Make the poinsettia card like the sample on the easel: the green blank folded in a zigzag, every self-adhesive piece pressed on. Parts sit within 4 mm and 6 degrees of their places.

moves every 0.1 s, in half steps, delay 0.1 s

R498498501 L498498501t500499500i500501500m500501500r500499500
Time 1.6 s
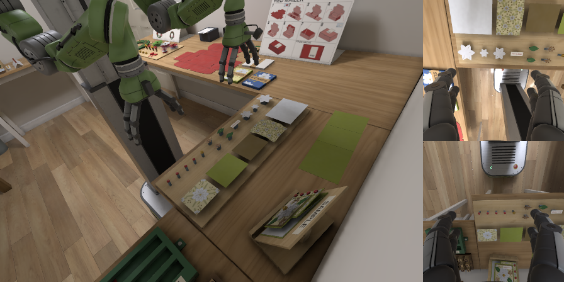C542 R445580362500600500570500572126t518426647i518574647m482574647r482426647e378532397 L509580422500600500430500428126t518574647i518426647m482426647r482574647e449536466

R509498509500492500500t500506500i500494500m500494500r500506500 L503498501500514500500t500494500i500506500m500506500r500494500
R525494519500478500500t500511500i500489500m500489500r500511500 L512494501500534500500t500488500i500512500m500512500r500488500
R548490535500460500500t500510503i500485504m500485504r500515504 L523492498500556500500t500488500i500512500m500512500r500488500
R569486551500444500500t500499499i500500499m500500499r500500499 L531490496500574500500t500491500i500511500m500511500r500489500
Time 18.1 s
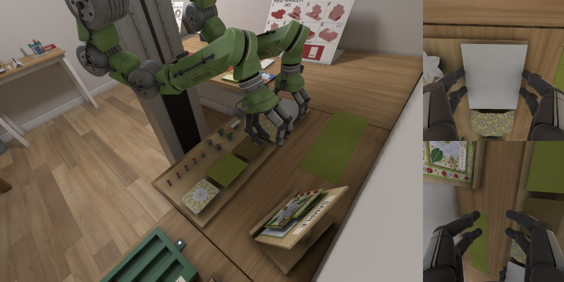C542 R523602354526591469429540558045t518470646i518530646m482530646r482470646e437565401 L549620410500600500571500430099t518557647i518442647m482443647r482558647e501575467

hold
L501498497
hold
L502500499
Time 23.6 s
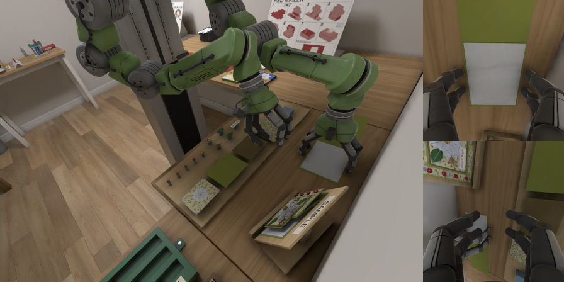C542 R523602354526591469429540558045t518470646i518530646m482530646r482470646e437565401 L562625352500600500575499434107t518562647i518439647m482439647r482561647e525557420

hold
L499494503
L499490503t500496500i500503500m500503500r500498500
Lt500490500i500509500m500508500r500492500
Lt500487500i500512500m500512500r500489500
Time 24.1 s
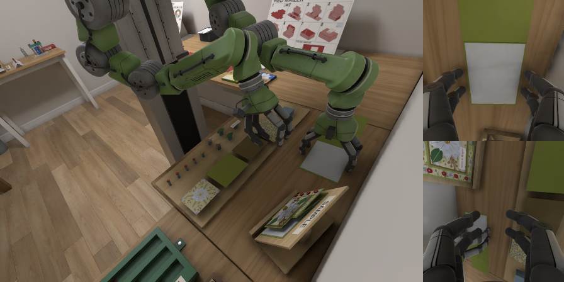C542 R523602354526591469429540558045t518470646i518530646m482530646r482470646e437565401 L562624352500600500575499434104t518560647i518440646m482440647r482560647e524557420

Li500512500m500512500r500489500
L500498500i500505500m500505500r500490500
Lt500497500i500505500m500505500r500496500
Lt500496500i500504500m500504500r500496500
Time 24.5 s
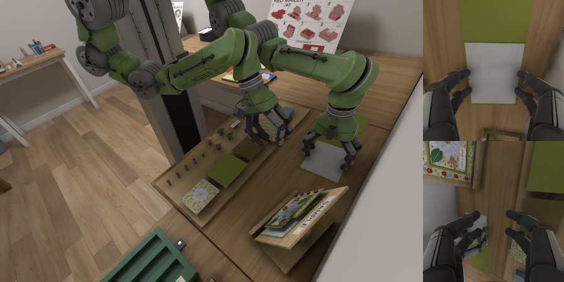C542 R523602354526591469429540558045t518470646i518530646m482530646r482470646e437565401 L562624352500600500575499434081t518548647i518451646m482451647r482548647e525557420

Lt500505500i500505500
Lt500503500i500502500m500502500
Lt500502500r500500499
Lt500497500i500502500m500503500r500498500
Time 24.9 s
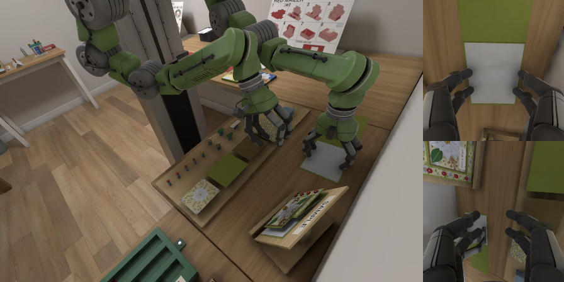C542 R523602354526591469429540558045t518470646i518530646m482530646r482470646e437565401 L562624352500600500575499434079t518550647i518455646m482455647r482545647e525557420

Lt500496500i500499500m500501500r500499500
Li500502500m500503500r500497500
Lt500498500
Lt500498500i500499500m500499500r500501500
L498498501500498500500
hold
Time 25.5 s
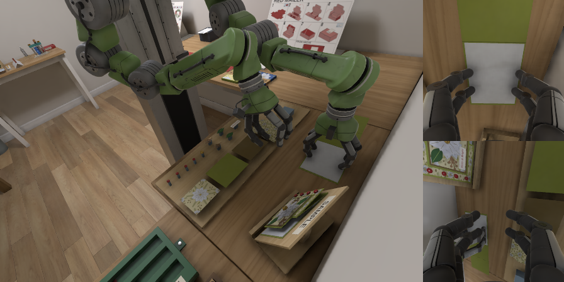C542 R523602354526591469429540558045t518470646i518530646m482530646r482470646e437565401 L562624352500600500575500434073t518546647i518456646m482457647r482544646e525557420

hold
L499500503
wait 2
L498498501
L498500501
L498506501
L498512501
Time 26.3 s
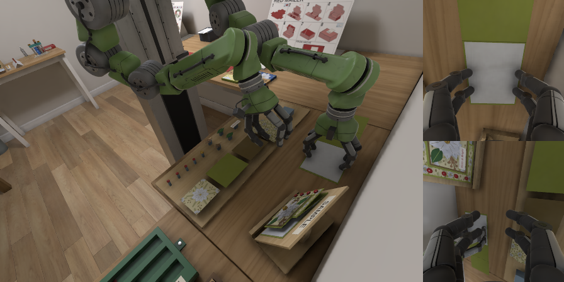C542 R523602354526591469429540558045t518470646i518530646m482530646r482470646e437565401 L562624352500600500576500435074t518545647i518455646m482456647r482545647e525557420

L499514503
L499518503
L499520503
Li500502501
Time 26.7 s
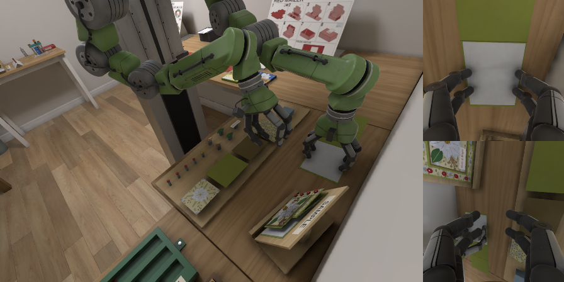C542 R522602354527591469429541558045t518470646i518530646m482530646r482470646e437565401 L562625351500600499576500435075t518545647i518454646m482454646r482544646e525556419

hold
hold
R517508494 L497508504i500503501m500502501r500502501
R534518487 L499496507t500503500i500500501m500499501r500505501
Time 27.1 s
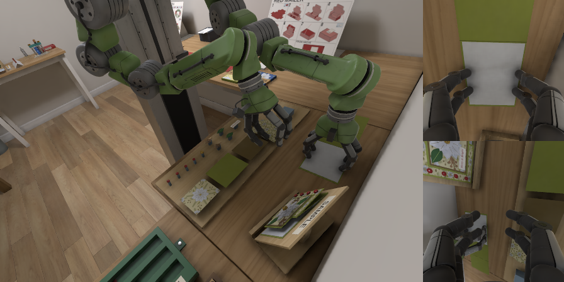C542 R522602354527591469429540558045t518470646i518530646m482530646r482470646e437565401 L562625351500600500576500435076t518545647i518453646m482454646r482544646e526556419

R557532480 L508482516t500509500i500493501m500491501r500511500
R572540475 L523468531t500512500i500488500m500487500r500516499
R580542473 L544470556500500500500m500490500r500510500
R579542474 L562480578m500495499r500504500
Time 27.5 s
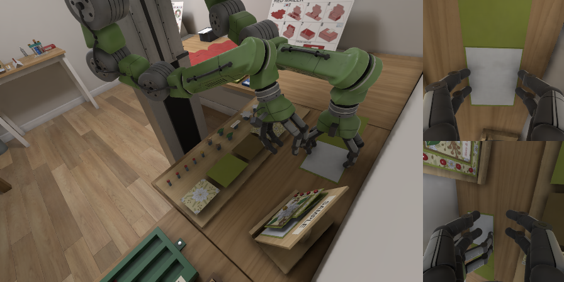C542 R534609350526592469429540558045t518470646i518530646m482530646r482470646e447566397 L565622354500600500576500435087t518552647i518449647m482448647r482553647e525557422

R562534477 L570486586r500499500
R542524485 L572488585
R521512492 L570486586e526512538
L567486585e528510537
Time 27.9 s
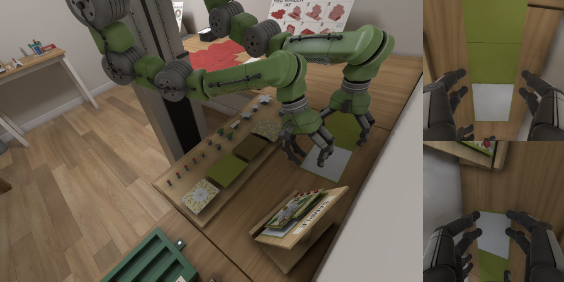C542 R548616345526591469429540558045t518470646i518530646m482530646r482470646e460565392 L579619371500600499576500435098t518557647i518443647m482443647r482557647e530560432

L567486585e529502535
R496496502 L565486579e529496530
L552492563e525498523
L536494545e518498513
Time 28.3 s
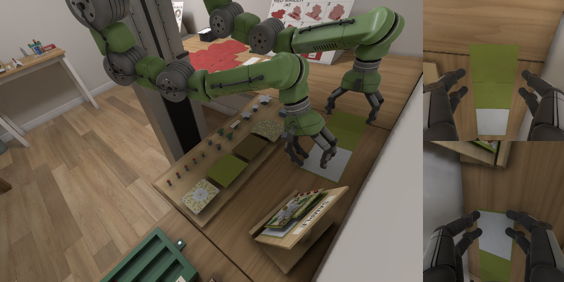C542 R549617344526591469429540558045t518470646i518530646m482530646r482470646e460565392 L594616389500600499576500435098t518557647i518443647m482443646r482557647e536561440

L516496523e510498506
Le503498501
hold
L497496499
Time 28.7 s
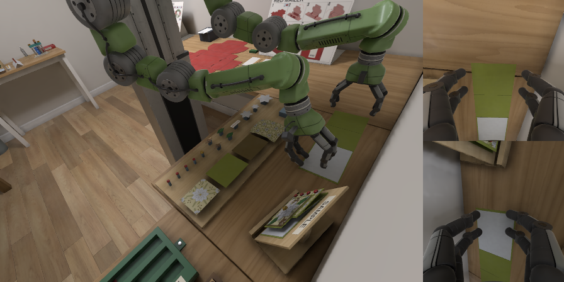C542 R549617344526591469429540558045t518470646i518530646m482530646r482470646e460566392 L600615396500600500576500435098t518557647i518443647m482443646r482557647e538561442

hold
R498500501 L498502501
R498512501 L497514499
R498522501 L497528499
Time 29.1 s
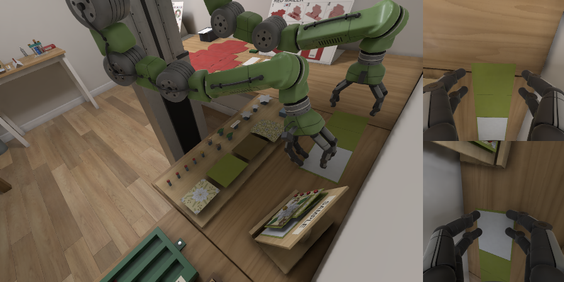C542 R549617344526591469429540558045t518470646i518530646m482530646r482470646e460566392 L600616395500600500576500435098t518557647i518443647m482443646r482557647e538561442

R498522501 L498536501
R498516501 L498534501
R498514501 L498528501
R496512502 L497522499
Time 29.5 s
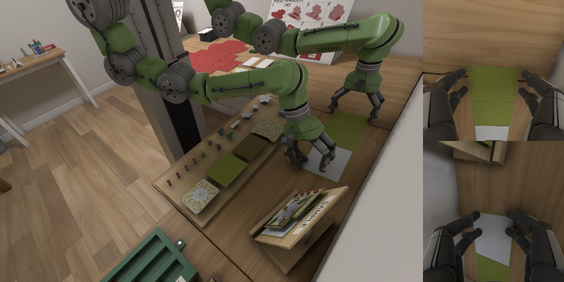C542 R549621344526591469429540558045t518470646i518530646m482530646r482470646e460567392 L600623395500600500576500435098t518557647i518443647m482443646r482557647e538564442

R496508500
Rm500502501 L496502502
R497504499
Rm500504502 Lt500496500i500503500m500503500r500497500
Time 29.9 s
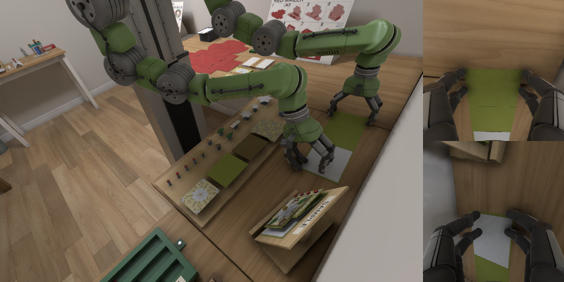C542 R549623345527591469429540558045t518470646i518530646m482528645r482470646e460568392 L600625395500600500576500435098t518557647i518443647m482443646r482557646e538564442

Lt500491500i500508500m500509500r500491500
Rm500505502 Lt500498500i500502500m500503500r500497500
Lt500496500i500508501m500507501r500492501
Rm500506502 Lt500495500i500509501m500508501r500492501
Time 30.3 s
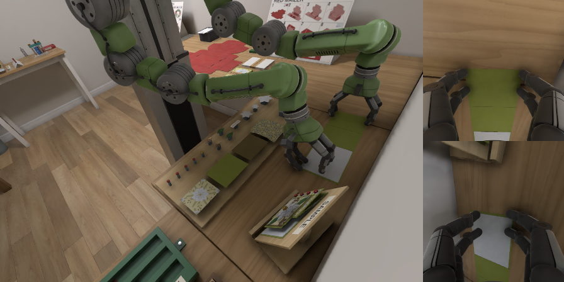C542 R549622345527591469429540558045t518470646i518530646m482528646r482470646e460568392 L600625395500600500576500435088t518551647i518447646m482448646r482552646e538564442

hold
Rm500507502
Lr500492500
Rm500507502
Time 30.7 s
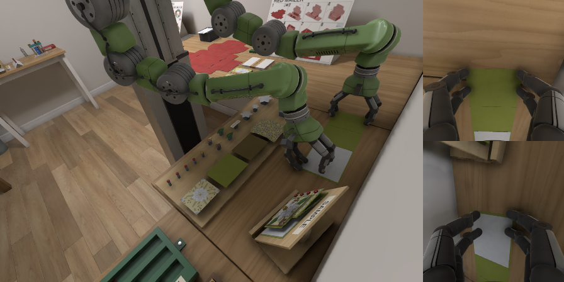C542 R549622345527591469429540558045t518470646i518530646m482529646r482470646e460568392 L599625395500600500576500435081t518547647i518449647m482449647r482552647e538564442

Rm500508502 L499500498
L499490498
L499478498
Rm500509502 L496470497
L494466496
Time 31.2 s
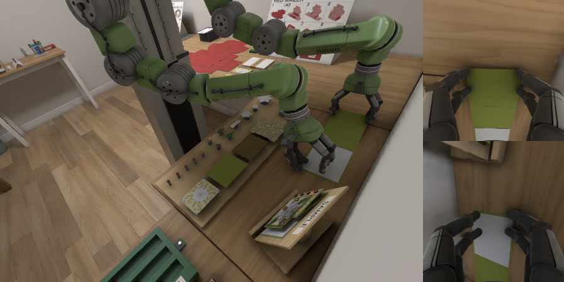C542 R549622344527591469429540558045t518470646i518530646m482529646r482470646e460567392 L600623395500600500576500435080t518547647i518450647m482450647r482553647e538564442

L491462491
Rm500509502 L489458488
Rm500510502 L484456481
L478454478
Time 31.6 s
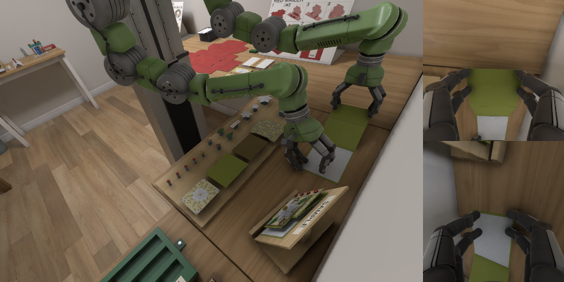C542 R549622344527591469429540558045t518470646i518530646m482529646r482470646e460567392 L598614393500600500576500435080t518546647i518451647m482450647r482553647e538561441

L472456472
Rm500510502 L470460468
L475472472
Rm500511502 L486488485
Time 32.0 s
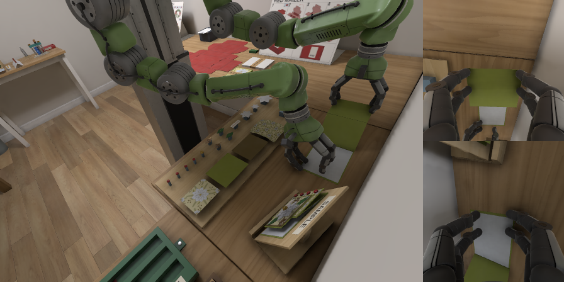C542 R549622344527591469429540558045t518470646i518530646m482529646r482470646e460567392 L592606387500600500576500435080t518546647i518451647m482451647r482553647e536557438

L496496496
hold
R498500501500500500500
Rm500511502
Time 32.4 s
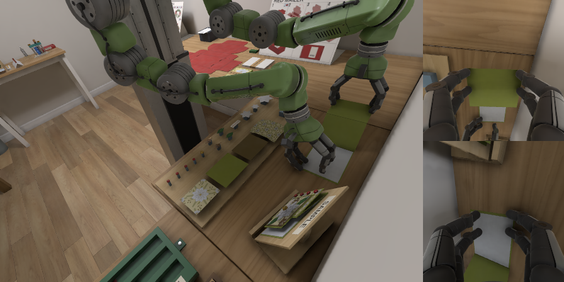C542 R549622344527591469429540558045t518470646i518530646m482530647r482470646e460567392 L592605386500600500576500435080t518546647i518451647m482451647r482553647e536556437

hold
hold
hold
R494510501 L484494486
R492514502498500501500m500507500 L472488472
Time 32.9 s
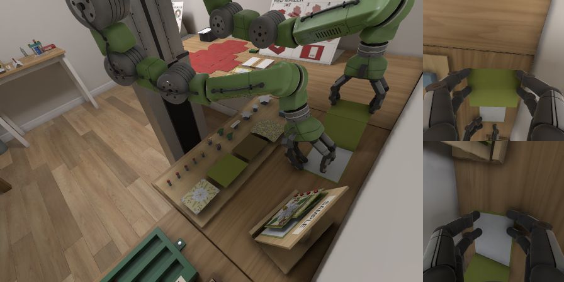C542 R549621344527591469429541558045t518470646i518530646m482532647r482470646e460567392 L591605386500600500576500435079t518546647i518451647m482451647r482553647e536556437

R492516502 L466488463
Rm500508501 L465490462
R496510500499500503500 L464496460
L463504458
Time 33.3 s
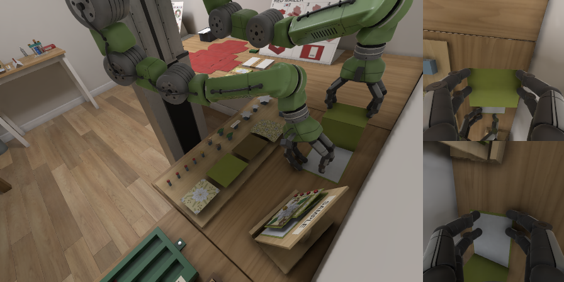C542 R549622345527591469429541558045t518470646i518530646m482530646r482470646e460568392 L584602378500600500576500435079t518546647i518451647m482451647r482553646e533554434

L463512458
L464518460
Rm500510502 L467526461
Rm500511502 L469532466
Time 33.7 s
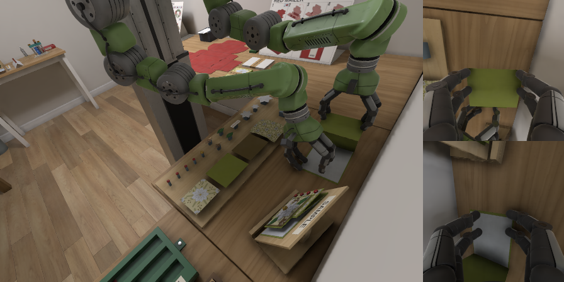C542 R549622345527591469429540558045t518470646i518530646m482530646r482470646e460568392 L577606369500600500576500435079t518546647i518451647m482451647r482553647e530554430

Rm500511503 L473540469
L478544473
L483542480
L487542487
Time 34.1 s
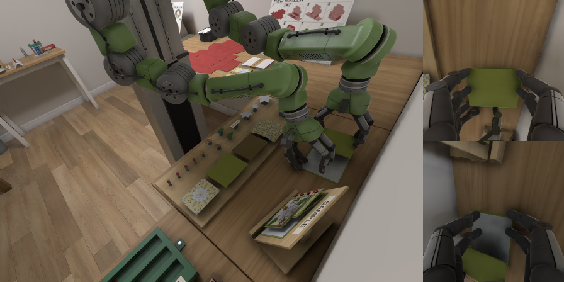C542 R549622345527591469429540558045t518470646i518530646m482530646r482470646e460568392 L571614362500600500576500435079t518546647i518451647m482450647r482553647e528556426

L491536491
Rm500512502 L495532494
L496528497
L497522499
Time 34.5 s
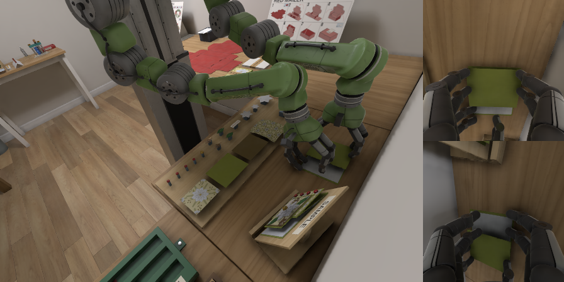C542 R549622345527591469429540558045t518470646i518530646m482530646r482470646e460567392 L570622360500600500576500435079t518546647i518451647m482450647r482553647e527558425

L498512501t500503500i500502500m500503500r500494501
Rm500513502 Lt500507500i500497500m500497500r500500501
Lt500510500i500493499m500493499r500504500
Lt500508500i500492499m500492499
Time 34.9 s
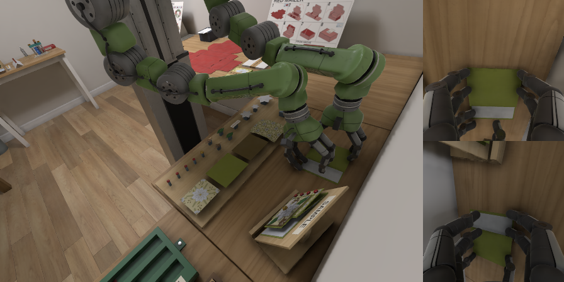C542 R549622345527591469429540558045t518470646i518530646m482530646r482470646e460567392 L569625360500600500576500435084t518550647i518450647m482450647r482553647e527559425

L500500500i500492499
R496512500 Lt500502500i500496500m500497500
Li500499500
hold
Li500501500m500501500
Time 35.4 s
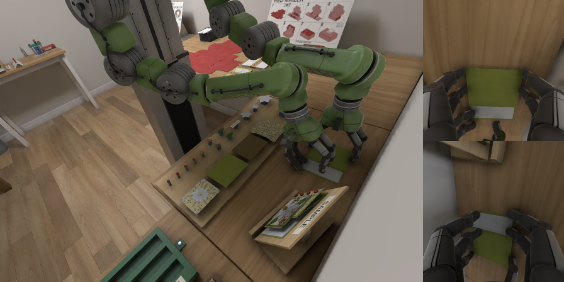C542 R549622345527591469429540558045t518470646i518530646m482530646r482470646e460567392 L570625360500600500576500435098t518557647i518442647m482442647r482556647e527559425

Rm500513502
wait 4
Rm500514502
L499500498
hold
hold
hold
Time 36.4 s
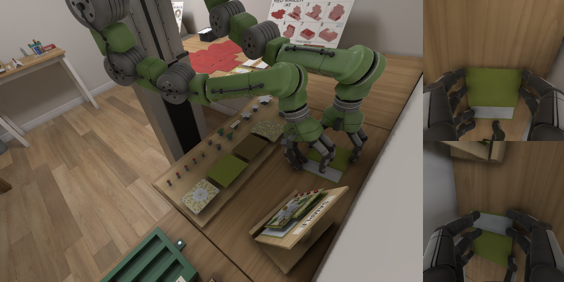C542 R549622344527591469429540558045t518470646i518530646m482530646r482470646e460567392 L570625360500600500576500435098t518557647i518443647m482443646r482556647e527559425

R496504500502500499500
R496496502504500496500
R500494504512500487500m500513502
R502498508520500481500
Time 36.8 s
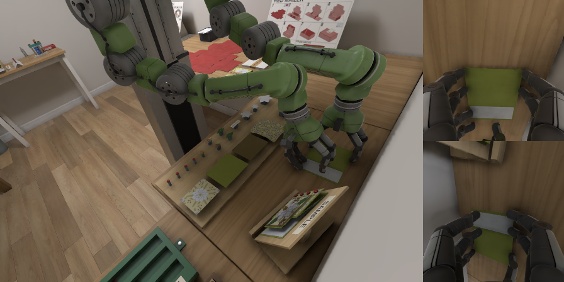C542 R549621345529591472430540559045t518470646i518530646m482536648r482470646e460568392 L570625360500600500576500435098t518557647i518442647m482443646r482556647e527559425

R504498507523500479500m500505501
R504496507523500479500m500499500
R504496504521502480500m500491498 L499498503
R504502504519502484500m500489498 L501496502
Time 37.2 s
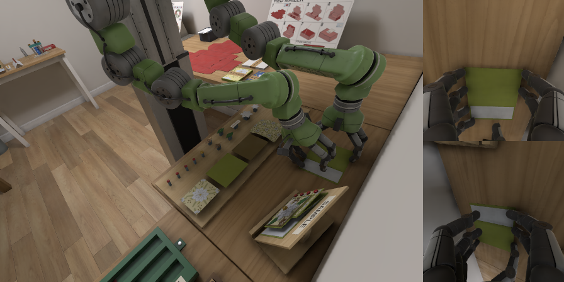C542 R551621346543590487437540566045t518470646i518530646m482541649r482470646e456570390 L570625360500600500576500435098t518557647i518443647m482443646r482557647e527559425

R502508504511500490500m500491498 L500494500500502500500
R498512501 L501494502
R496512502i500502501 L509496513
L522498525
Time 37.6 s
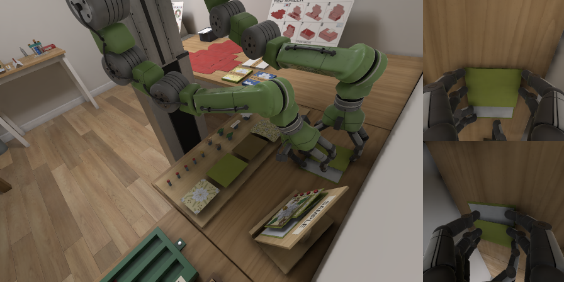C542 R551622347548587493439539569041t518470646i518526645m482531647r482470646e454572389 L570624360500600500575500434098t518557647i518443647m482443646r482557647e528559425

Ri500506502 L530500537
Ri500508502 L534500541502500499500
Ri500509503 L530496537508500494500
Ri500510503 L522492525511500490500t500497500i500503500m500503500r500497500
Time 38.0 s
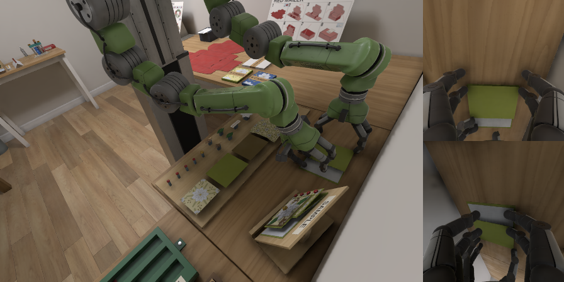C542 R551622347548587493439539569040t518470646i518526645m482531646r482470646e454572389 L577624368501600501575500434098t518557647i518443647m482443646r482557647e529560428

R498508501i500511503 L508494512509500491500t500492500i500508500m500509500r500492500
Ri500511503 L498498501t500496500i500502500m500502500r500498500
Ri500512503 L493500495t500496500i500507501m500507501r500493501
Ri500512503 L492502493t500503500i500502500m500502500r500498500
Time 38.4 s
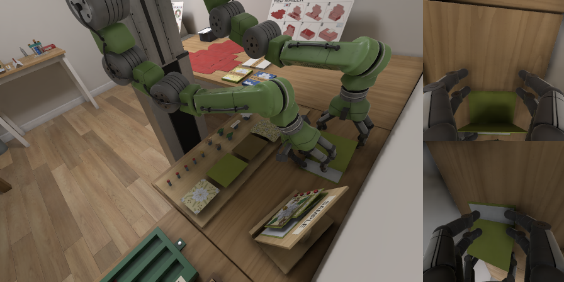C542 R551622347548587493439539569042t518470646i518527646m482531646r482470646e454572389 L579623370506600506575500434088t518551647i518447647m482448647r482552647e529560428

Ri500513503 L492502493t500499500i500505500m500505500r500495500
Ri500514503 L492500493t500498500i500504500m500504500r500496500
L492498493t500495500i500504500m500503500r500497500
Ri500515503 L496500496t500496500
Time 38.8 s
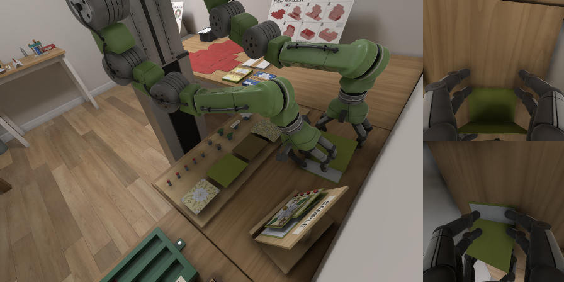C542 R551621346548587493439539569042t518470646i518528646m482531646r482470646e454572389 L577623368506600506575500434083t518551647i518452647m482453647r482547647e529560427

L497508499t500501500i500501500
Ri500515503 L498516501t500497500i500506500m500507500r500493500
Ri500516503 L500520500t500499500i500501500m500501500r500499500
L499528503t500497500i500503500m500505500r500497500
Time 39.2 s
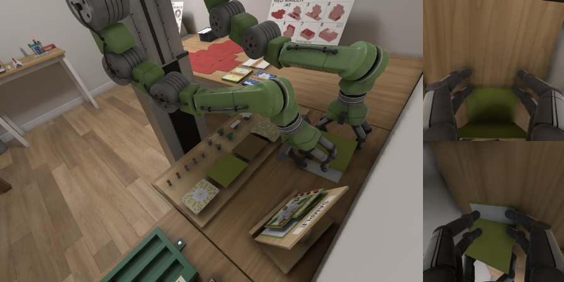C542 R551621346548587493439539569043t518470646i518528646m482531646r482470646e454572389 L577624367506600506575499434076t518548647i518456647m482452646r482545647e529560427

Ri500517502 L497528504i500498500m500502501r500501500
Lm500504501r500502500
Ri500518502 Lr500502501
Lm500505502r500503501
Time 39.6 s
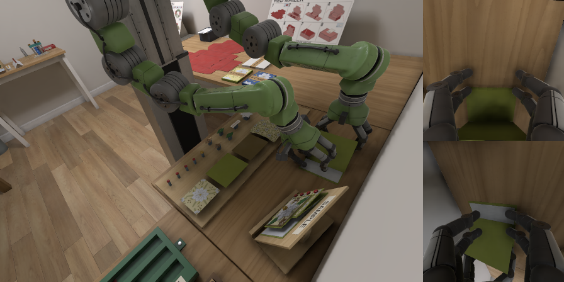C542 R551621347548587492439540569043t518470646i518528647m482531646r482470646e455572389 L577625367505600505575499434075t518546647i518455647m482451645r482544646e530559426

Ri500519501 Lm500506502
R496514500
R495512498 L496524504m500507503r500504502
R491512496i500519501 L496514504
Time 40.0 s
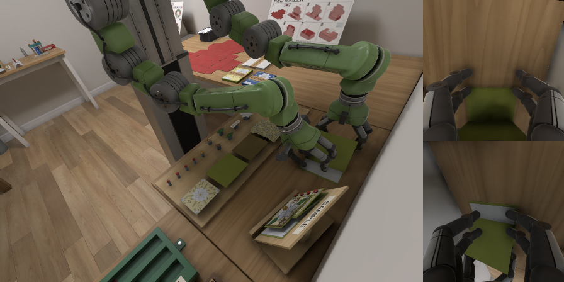C542 R551621346548587493439540569044t518470646i518529646m482531646r482470646e455572389 L577625367505600505575500434075t518546647i518455647m482451646r482544646e530559426

R490512494 L496504506m500508503r500505502
Ri500517502 L505494513
R493514499499500503500 L514480524t500498500i500502500m500504500r500499500
R496514504491500509500 L514460533t500492500i500505500m500504499r500492499
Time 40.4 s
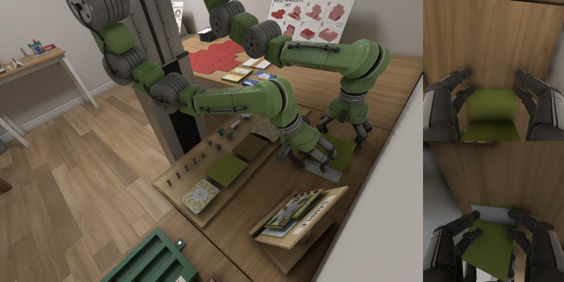C542 R551621345548587493439539569048t518470646i518533646m482531646r482470646e454573388 L578623369505600506575500434075t518546647i518455647m482457648r482548648e529560427

R498516510485500514500i500514502 L509446536t500490500m500503498
R501516511481500516500i500513502 L501458529500490500500t500496500i500505500m500504499r500490499
R503516510480500517500 L492476515500480500500t500496500i500505500m500504500r500495500
R503516510478500518500i500512502 L490490507501474502500i500505500m500503500r500496500
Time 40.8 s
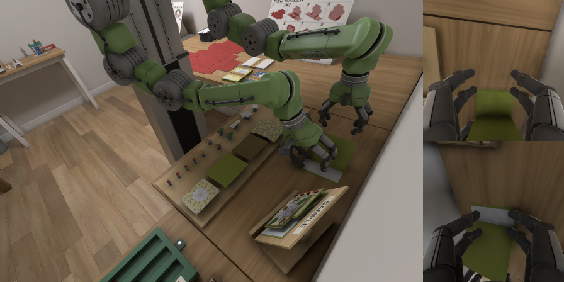C542 R551621346539590483435540565048t518470646i518533646m482531646r482470646e457572390 L579614375505600505578499438062t518538647i518460647m482461647r482539647e529559432

R503516510479500520500 L490494503501470502500t500495499i500505499m500505499r500496499
R503512510479500520500i500511502 L490496503500466500500t500499500i500502500m500501500r500499500
R502512508480500517500i500510502m500501501 L487498505500466500500
R498516505486500512500i500508502 L487498505500468500500m500499500
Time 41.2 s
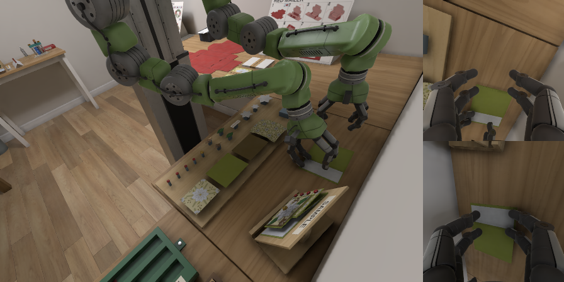C542 R552622347527591469429541558050t518470646i518535647m482529646r482470646e462569392 L577613376504600507591500458055t518535647i518464647m482465647r482536646e528558432

R496524504i500507502m500503502 L487498505500468500500
R495534503i500505501m500505502 L486498503500466500500
R496540500m500507502 L486500503500466500500
Ri500506501m500509503 L489500501501468502500
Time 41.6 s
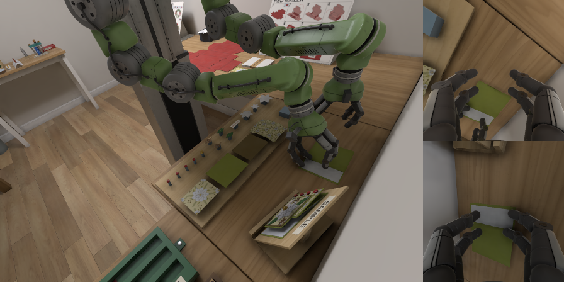C542 R552622348524591465428541556047t518470646i518533647m482524644r482470646e464568393 L574613377502600507598499482056t518536647i518464647m482464647r482536647e526557433

R499536498i500507502m500512504 L493502499499474503500e499504503
R499536498498502501500m500514504 L499502498498484501500
Rm500516505 L502504499
Ri500507502m500517505
